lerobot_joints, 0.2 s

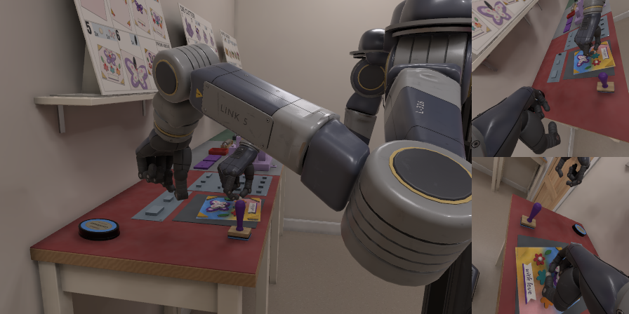R joints 14 14 -26 113 30 -94 -32, 410 -62 845, 0 0 -100, 56 83 0, 2, tips 18 34 107, 19 56 108, 7 45 62, -10 42 56, -22 42 51. L joints 68 68 -72 103 85 -76 -22, 467 234 948, 0 0 -100, -65 76 0, 12, tips 18 -28 107, 17 -67 108, 6 -43 74, -10 -40 66, -22 -39 59. Torso joints 540. Base. Camera 255 761 1144, 19 -96 -22, -98 -20 1
{"right_j1.pos": 14.1, "right_j2.pos": 14.0, "right_j3.pos": -26.4, "right_j4.pos": 112.5, "right_j5.pos": 30.4, "right_j6.pos": -94.4, "right_j7.pos": -32.4, "right_grip.pos": 2, "right_thumb_x.pos": 17.8, "right_thumb_y.pos": 33.6, "right_thumb_z.pos": 106.7, "right_index_x.pos": 18.5, "right_index_y.pos": 55.7, "right_index_z.pos": 108.3, "right_middle_x.pos": 6.7, "right_middle_y.pos": 45.3, "right_middle_z.pos": 62.4, "right_ring_x.pos": -10.4, "right_ring_y.pos": 42.2, "right_ring_z.pos": 56.1, "right_little_x.pos": -21.9, "right_little_y.pos": 41.5, "right_little_z.pos": 51.4, "left_j1.pos": 68.3, "left_j2.pos": 68.1, "left_j3.pos": -72.2, "left_j4.pos": 102.5, "left_j5.pos": 84.8, "left_j6.pos": -76.4, "left_j7.pos": -21.5, "left_grip.pos": 13, "left_thumb_x.pos": 17.6, "left_thumb_y.pos": -27.7, "left_thumb_z.pos": 106.6, "left_index_x.pos": 17.2, "left_index_y.pos": -66.9, "left_index_z.pos": 107.7, "left_middle_x.pos": 6.5, "left_middle_y.pos": -43.3, "left_middle_z.pos": 74.4, "left_ring_x.pos": -9.8, "left_ring_y.pos": -40.1, "left_ring_z.pos": 65.8, "left_little_x.pos": -21.7, "left_little_y.pos": -38.7, "left_little_z.pos": 59.2, "t1.pos": 540.3, "forward.pos": 0.0, "left.pos": 0.0, "turn_left.pos": 0.0}

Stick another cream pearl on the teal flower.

{"right_j1.pos": 14.1, "right_j2.pos": 13.7, "right_j3.pos": -26.3, "right_j4.pos": 112.2, "right_j5.pos": 30.6, "right_j6.pos": -94.0, "right_j7.pos": -32.5, "right_grip.pos": 0, "right_thumb_x.pos": 17.7, "right_thumb_y.pos": 36.9, "right_thumb_z.pos": 104.5, "right_index_x.pos": 19.6, "right_index_y.pos": 49.7, "right_index_z.pos": 105.1, "right_middle_x.pos": 6.7, "right_middle_y.pos": 44.5, "right_middle_z.pos": 63.0, "right_ring_x.pos": -10.6, "right_ring_y.pos": 42.4, "right_ring_z.pos": 55.8, "right_little_x.pos": -21.2, "right_little_y.pos": 40.6, "right_little_z.pos": 52.2, "left_j1.pos": 68.3, "left_j2.pos": 68.1, "left_j3.pos": -72.2, "left_j4.pos": 102.5, "left_j5.pos": 84.8, "left_j6.pos": -76.4, "left_j7.pos": -21.5, "left_grip.pos": 13, "left_thumb_x.pos": 17.6, "left_thumb_y.pos": -27.8, "left_thumb_z.pos": 106.5, "left_index_x.pos": 17.1, "left_index_y.pos": -66.9, "left_index_z.pos": 107.6, "left_middle_x.pos": 6.5, "left_middle_y.pos": -43.3, "left_middle_z.pos": 74.5, "left_ring_x.pos": -9.9, "left_ring_y.pos": -40.1, "left_ring_z.pos": 65.7, "left_little_x.pos": -21.5, "left_little_y.pos": -38.6, "left_little_z.pos": 59.2, "t1.pos": 540.4, "forward.pos": 0.1, "left.pos": 0.0, "turn_left.pos": 0.0}
